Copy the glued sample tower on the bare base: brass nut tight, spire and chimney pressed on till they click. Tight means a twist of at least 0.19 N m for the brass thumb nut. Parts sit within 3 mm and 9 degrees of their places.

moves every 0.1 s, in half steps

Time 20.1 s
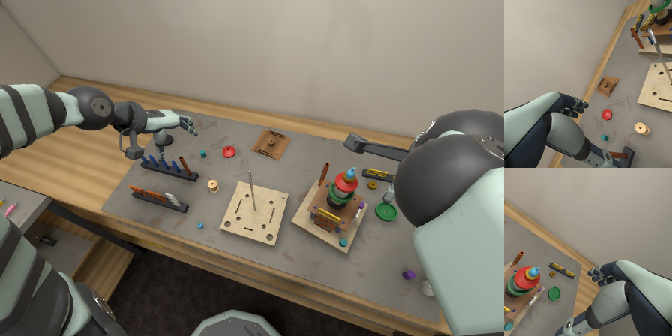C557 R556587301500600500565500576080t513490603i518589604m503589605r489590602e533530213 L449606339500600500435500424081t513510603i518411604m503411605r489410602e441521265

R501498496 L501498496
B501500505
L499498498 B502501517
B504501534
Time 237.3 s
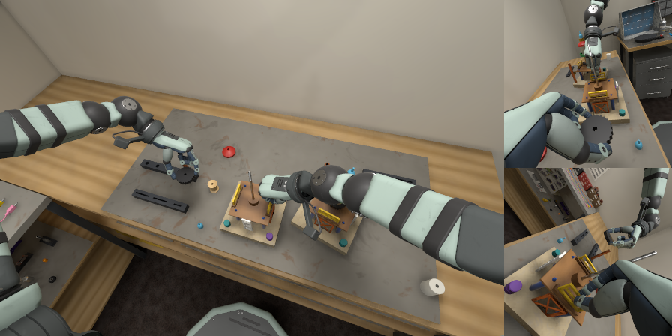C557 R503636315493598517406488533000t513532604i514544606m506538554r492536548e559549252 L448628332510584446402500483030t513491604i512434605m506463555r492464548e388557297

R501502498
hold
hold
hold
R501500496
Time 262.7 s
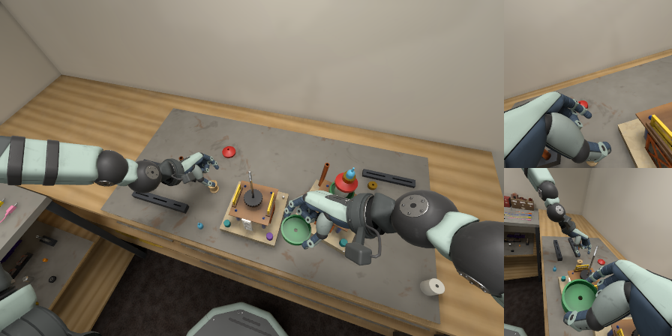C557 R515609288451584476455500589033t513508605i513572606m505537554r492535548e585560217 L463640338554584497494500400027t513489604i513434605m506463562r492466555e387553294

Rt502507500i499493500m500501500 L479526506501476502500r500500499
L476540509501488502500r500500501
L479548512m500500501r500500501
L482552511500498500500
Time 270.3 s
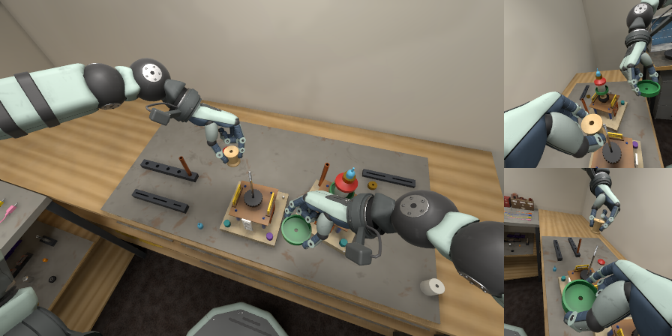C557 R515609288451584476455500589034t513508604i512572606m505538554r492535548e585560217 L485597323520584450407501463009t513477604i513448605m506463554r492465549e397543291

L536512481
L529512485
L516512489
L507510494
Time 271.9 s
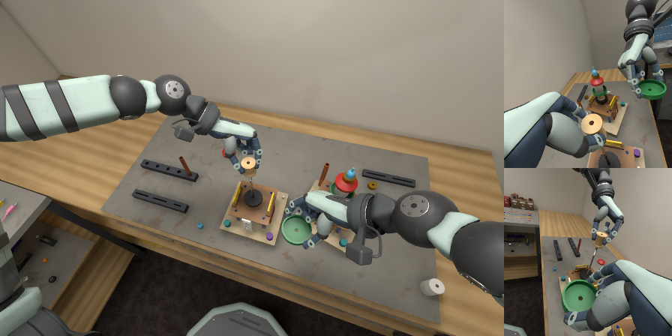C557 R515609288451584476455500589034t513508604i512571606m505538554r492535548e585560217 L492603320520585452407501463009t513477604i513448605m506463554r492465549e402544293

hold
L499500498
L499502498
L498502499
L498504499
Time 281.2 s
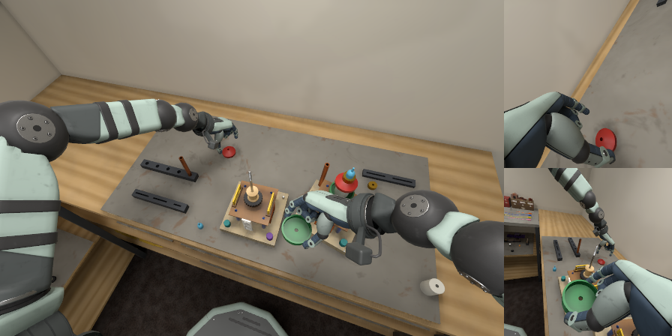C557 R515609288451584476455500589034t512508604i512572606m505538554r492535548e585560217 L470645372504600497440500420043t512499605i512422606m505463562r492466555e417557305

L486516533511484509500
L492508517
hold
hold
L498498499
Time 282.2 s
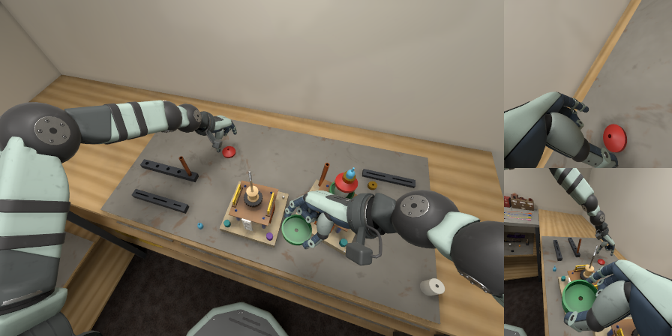C557 R515609288451584476455500589034t512508604i512572606m505538554r492535548e585560216 L469646375502600500444501417052t512505605i514416606m506463574r492466555e420559306

Lt501507499i506493499m499456538
Li505496499m499457524
Lm502468508
Lm502483500
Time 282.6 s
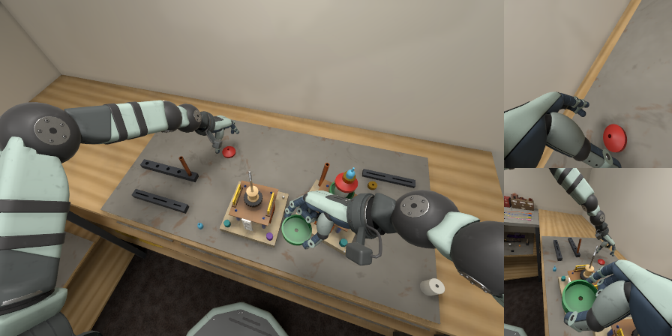C557 R515609288451584476455500589034t512508604i512572606m505538554r492535548e585560216 L469646375502600500444501417081t513510603i520411605m504416606r492466555e420559305

hold
hold
L498508499502498501500t500498501i500502501m500502500
L496518501t500494501m500501500
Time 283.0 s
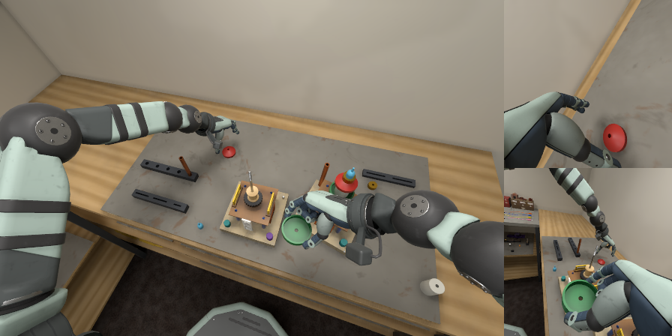C557 R515609288451584476455500589034t512508604i512572606m505538554r492535548e585560217 L469648376501600501445501416081t513509604i520412605m505412605r492466555e421559306

L495528504t500493501i500505501m500505500
L493534506t500495501i500506501m500506500
L496538507t500494500m500509500
L498538507501500502500t500493500i500504500m500505500
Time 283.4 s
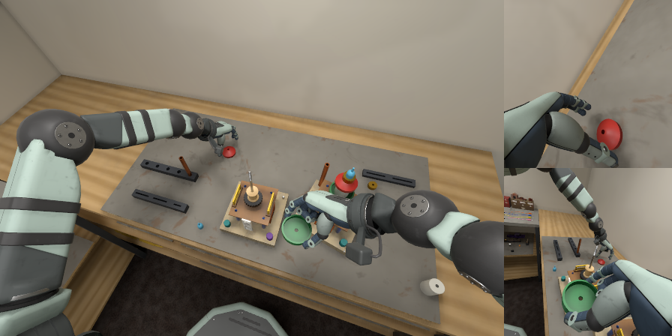C557 R515609288451584476455500589034t512508604i512572606m505538554r492535548e585560217 L468655377501600501445501416070t513501606i520418606m505419605r492466555e422564308

L497532503t500499499m500505500
L496528499t499500499i500503500m500504500
L496522499t499498500i500503500
L498516499
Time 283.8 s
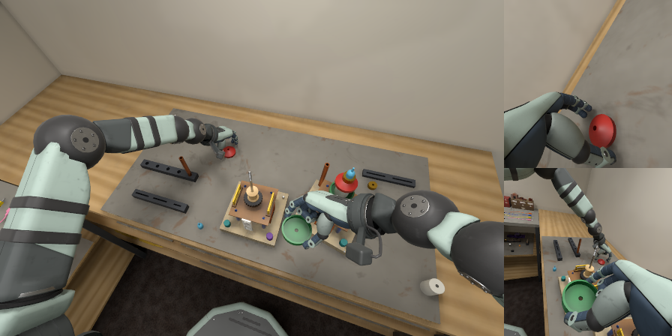C557 R515609288451584476455500589034t512508604i512572606m505538554r492535548e585560216 L468661378500600501445501416063t512499605i520422606m505424605r492466555e423569309

L499512496t500499500i500498500
L499510496t500495500i500501500m500503500r500500499
Lt500501500i500500499m500501500r500500501
Lt500500499i500503500
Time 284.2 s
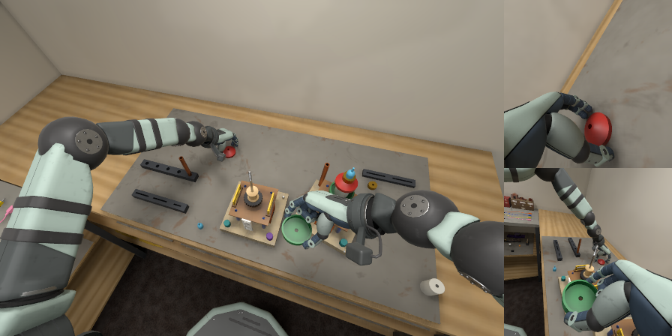C557 R515609288451584476455500589034t512508604i512572606m505538554r492535548e585560216 L468663378500600501445501416059t512496605i520423605m505426605r492466555e423570310

Lt500498500i500499500m500501500r500500501
L499498498t501500500i500501500m500499500
Lt500501500
hold
Lt500501500
L498502501
L498504501
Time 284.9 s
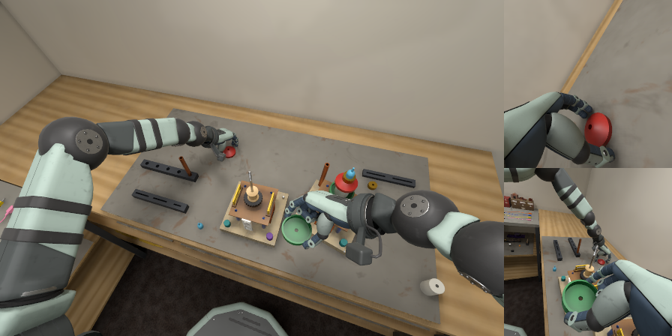C557 R515609288451584476455500589034t512508604i512572606m505538554r492535548e585560216 L468663378500600501445501416060t513497605i520424605m505425605r492466556e423571310

L498504499
hold
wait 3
L499502498
hold
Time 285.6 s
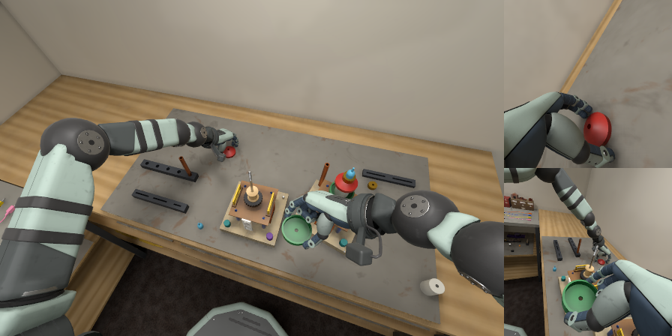C557 R515609288451584476455500589034t512508604i512572606m505538554r492535548e585560216 L468664378500600501445501416060t513497605i520424605m505425605r492466556e423571310

hold
L498502499t500499500i500502500m500502500
Lt500495500i500505500m500505500
hold
Li500505500m500505500
Lt500495500i500505500m500505500
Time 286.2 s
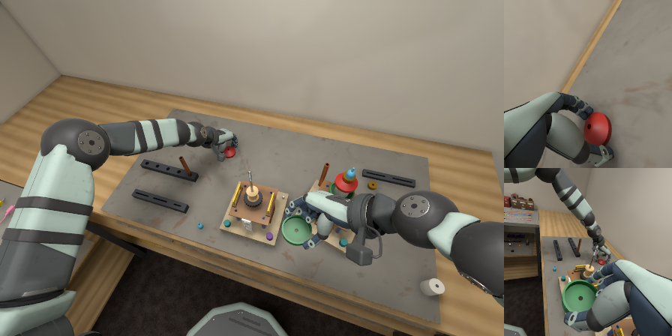C557 R515609288451584476455500589034t512508604i512572606m505538554r492535548e585560217 L468664378500600501445501416054t513495604i520429605m505428605r492466556e423571310

Lt500495500i500505500m500505500
Lt500495500i500505500m500505500
Lt500495500i500505500m500505500
Lt500495500i500505500m500505500
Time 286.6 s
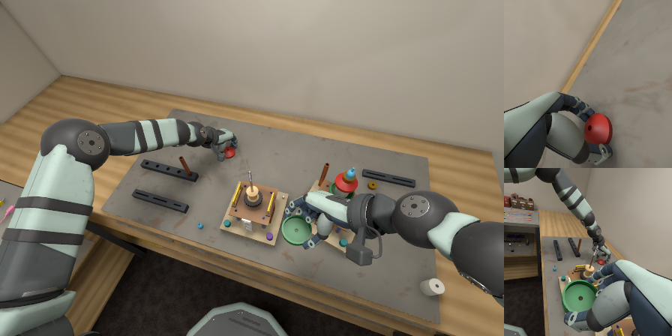C557 R515609288451584476455500589034t512508604i512572606m505538554r492535548e585560217 L468663378500600501445501416046t512493604i520435605m505434605r492466556e423571310

L499500498t500499500i500501500m500505500
Li500499500m500505500
Lt500496500i500502500m500501500
Lt501490499i500505499m500502499r500500498
Lt501486499i500507499m500504499
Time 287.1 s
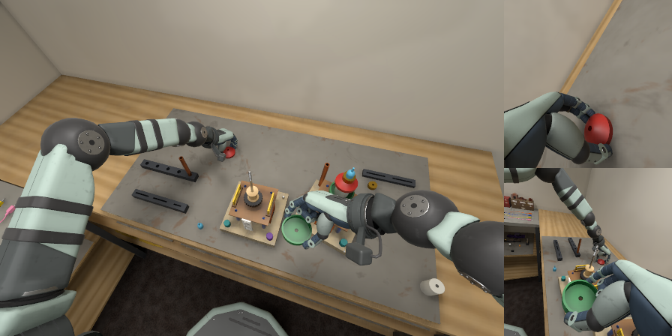C557 R515609288451584476455500589034t512508604i512572606m505538554r492535548e585560217 L468663378500600501445501416043t513491604i520436605m505436605r492466555e423571310

Lr500500497
Lt500487499i499507499m500507499
Lr500500498
L498500499r500500498
hold
Lt501487499r500500498
hold
L499498498r500500498
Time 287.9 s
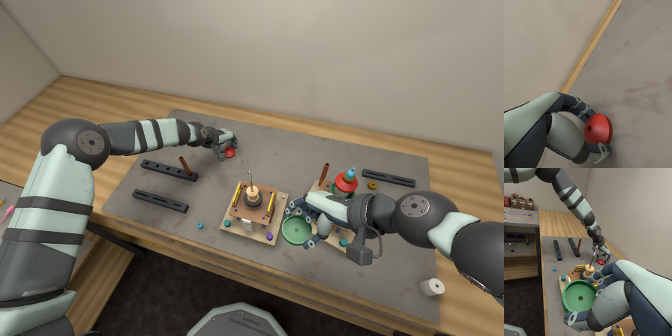C557 R515609288451584476455500589034t512508604i512572606m505538554r492535548e585560216 L468663378500600501445501416042t512491604i520437605m505436605r492466550e423571310

L499494498
L499490498
L499484498m500506498r500499498
L499484498
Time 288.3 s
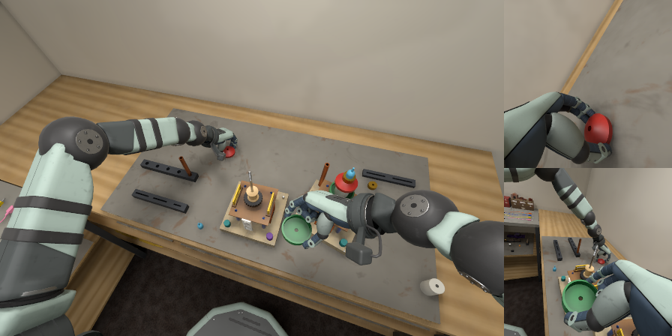C557 R515609288451584476455500589034t512508604i512572606m505538554r492535548e585560216 L468662378500600501445501416042t512491604i520437605m505436605r492466549e423570310

L498484499
L497482497
L498480494r500499500
L498482494
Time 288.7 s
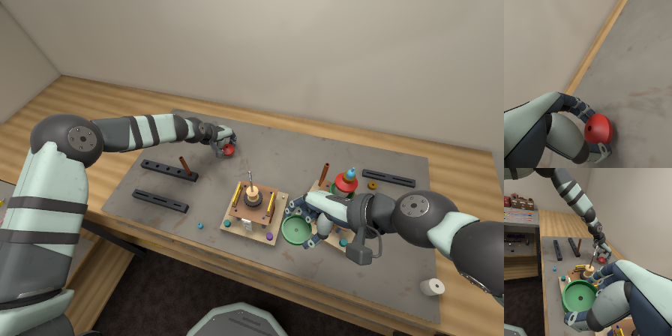C557 R515609288451584476455500589034t512508604i512572606m505538554r492535548e585560216 L468659377500600501445501416042t512491604i520437605m505436605r492465547e423567309

L498486494e491498498
L497492497e492502500
hold
hold
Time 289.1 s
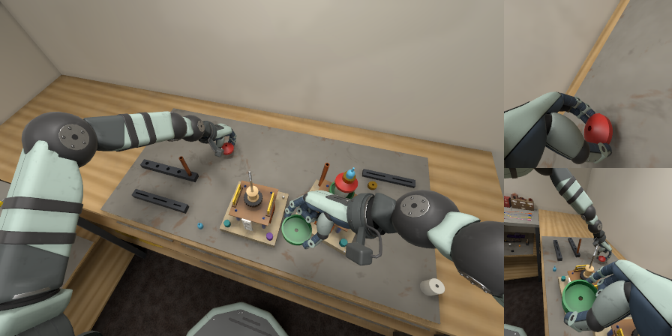C557 R515609288451584476455500589034t512508604i512572606m505538554r492535548e585560216 L467657377500600501445501416042t512491604i520437605m505436605r492464547e421566308

L499500496
R498498499 L499496496
R493494506 L497480490500506500500
R486488516502502499500 L496460485500512500500
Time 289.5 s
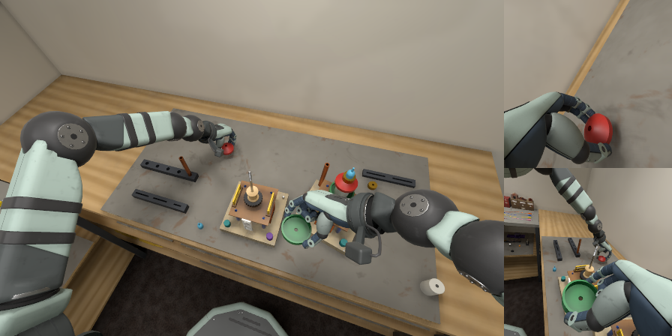C557 R515609288451584476455500589034t512508604i512572606m505538554r492535548e585559217 L467656376500600501444501417042t512491604i520437605m505436605r492464547e421565308

R479480527 L495438476500518500500
R472476533500502500500 L494428471499522498500
R469476536500504500500 L495422466499524498500
R469476536500504500500 L494422464500524500500
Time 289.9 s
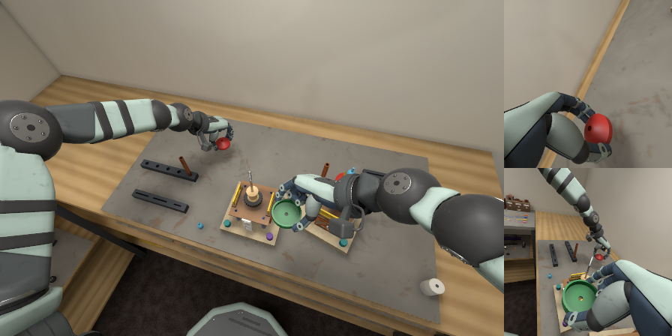C557 R510604295451584477457500590034t512508604i512572606m505538554r492535548e581555224 L467642371501600501432501426042t512491604i520437605m505436605r492464547e415555303

R469476536500504500500 L492424465498524501500
R469474536 L492424463498526501500
R467478538500504500500 L492428457500526500500
R467480538 L492430448500526500500
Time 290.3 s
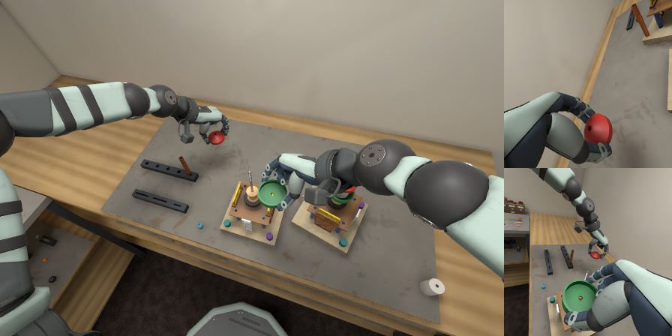C557 R503600304451584478459500591034t512508604i512572606m505538554r492535548e575551232 L465626364500600501420501440042t512491604i520437605m505436605r492464547e409545296

R472486535 L488442443498530501500
R477494529 L488454443498534501500
R479500529 L487462441500536500500
R481504528 L486468437500538500500
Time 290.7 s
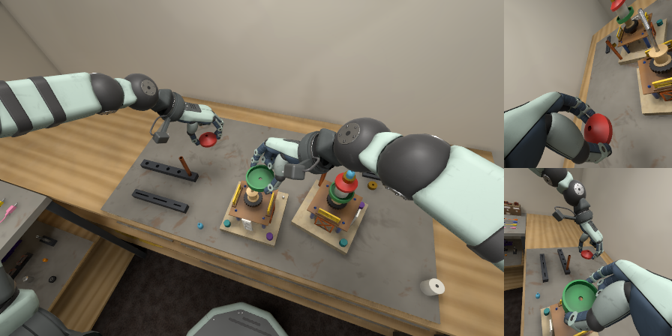C557 R498598311451584478460500592034t512508604i512572606m505538554r492535548e570549239 L463616352501600501408501460042t512491604i520437605m505436605r492464547e403539288

R480508526 L484474430498538501500
R480508526 L483480426498538501500
R483508521 L481482424500538500500
R489510513 L479480425500538500500e467492470
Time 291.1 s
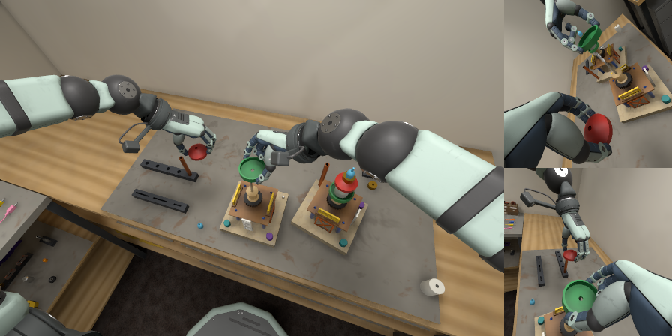C557 R494600317450584478460500592034t512508604i512572606m505538554r492535548e566549244 L459612337501600500401501487042t512491604i520437605m505436605r492464547e396535281

R493510506 L481480424500538500500e471494471
R497510503 L484482428498536501500
R499508502 L489486439498530501500
R500506500 L494490456498522501500
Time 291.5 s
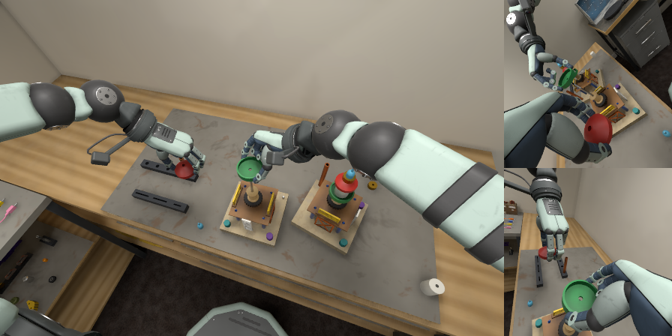C557 R493602318450584478460500592034t512508604i512572606m505538554r492535548e565550246 L456608323501600500401501512042t512491604i520437605m505436605r492464547e391533275

L497494476500512500500
hold
hold
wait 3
L501500496
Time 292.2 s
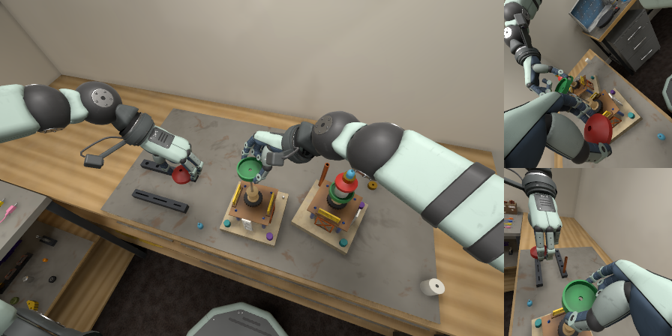C557 R493603319450584478460500592034t512508604i512572606m505538554r492535548e565551247 L455607320501600500402501518042t512491604i520437605m505436605r492464547e390533273

L503500495
hold
R501500498 L501498498
hold
hold
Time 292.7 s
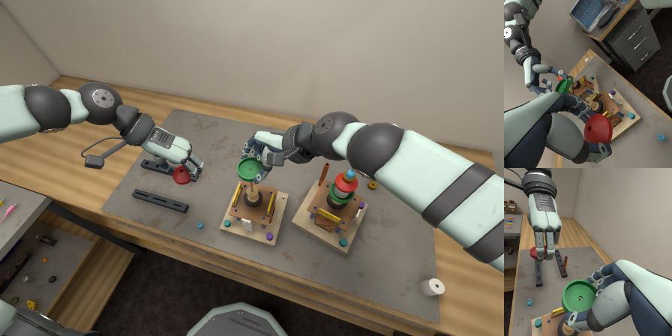C557 R493603319450584478460500592034t512508604i512572606m505538554r492535548e565551247 L456607320501600500402501518042t512491604i520437605m505436605r492464547e390533273

R499504496501500502500
R498508499501500504500
R498508499
R498508499
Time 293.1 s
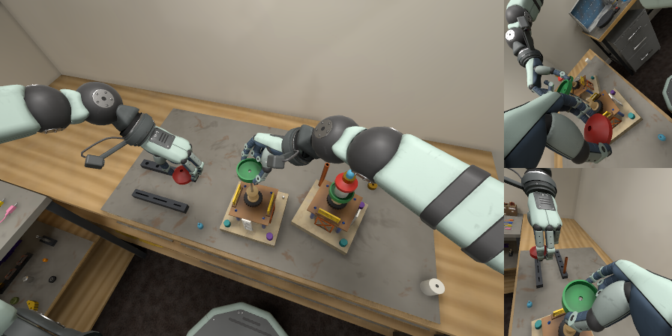C557 R493604319449583478460499592034t512508604i512572606m505538554r492535548e566552247 L456607320501600500402501518042t512491604i520437605m505436605r492464547e390533273

hold
hold
hold
R499500498
hold
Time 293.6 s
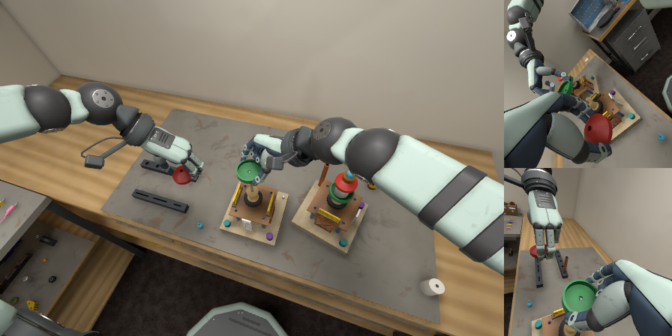C557 R492605319449583478460499592034t512508604i512572606m505538554r492535548e566552247 L456607320501600500402501518042t512491604i520437605m505436605r492464547e390533273

R500502500
hold
R501504498
R501504496
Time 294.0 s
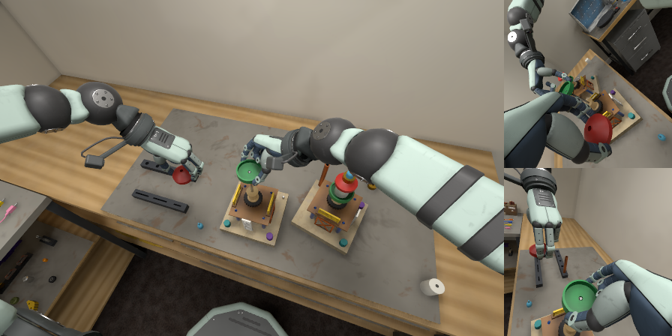C557 R492606319449583478460499592034t512508604i512572606m505538554r492535548e565552248 L456607320501600500402501518042t512491604i520437605m505436605r492464547e390533273

R501506498
R501504498
R501506498
R501506498e505510505
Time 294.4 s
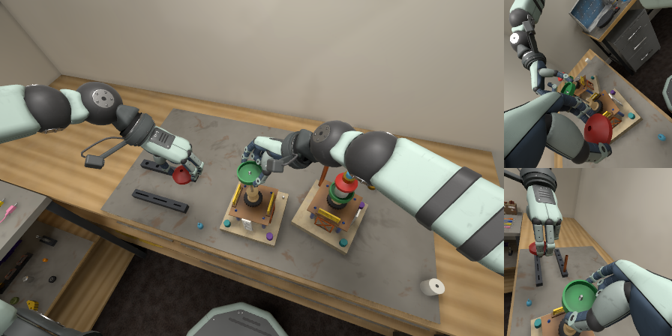C557 R492607319449583478460499592034t512508604i512572606m505538554r492535548e566553248 L456607320501600500402501518042t512491604i520437605m505436605r492464547e390533273

hold
hold
hold
R499502498
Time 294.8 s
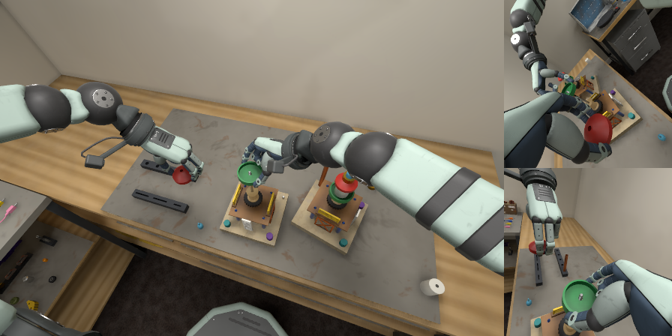C557 R493608319449583478460499592034t512508604i512572606m505538554r492535548e566554248 L456607320501600500402501518042t512491604i520437605m505436605r492464547e390532273

R499506498
R499516498
R501524498
R501530498
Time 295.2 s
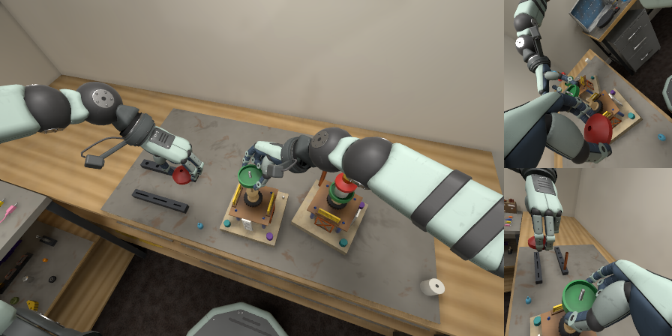C557 R493612319449583478460499592034t512508604i512572606m505538554r492535548e566555249 L456607320501600500402501518042t512491604i520437605m505436605r492464547e390532273

R499532498
R499532498
R499532498
R501532496
